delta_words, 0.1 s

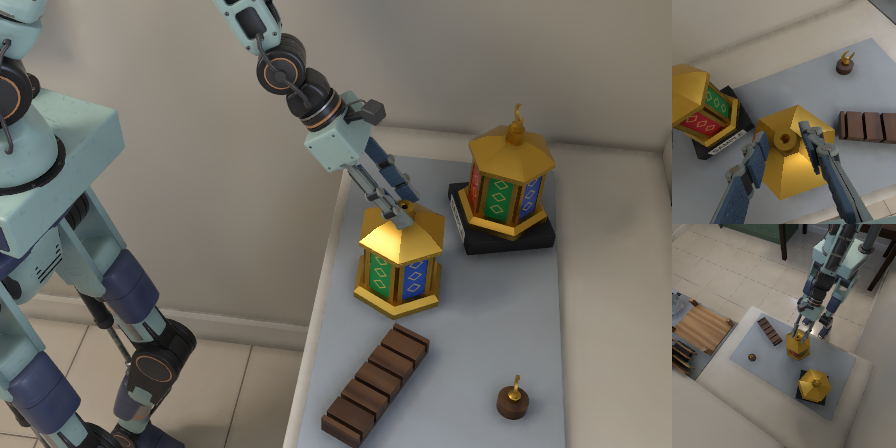R 101 883 925, 61 78 -16, -25 0 -97, 44. Base. Camera 1073, 0 71 71, 100 0 0

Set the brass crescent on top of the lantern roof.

R up 5 B500500500
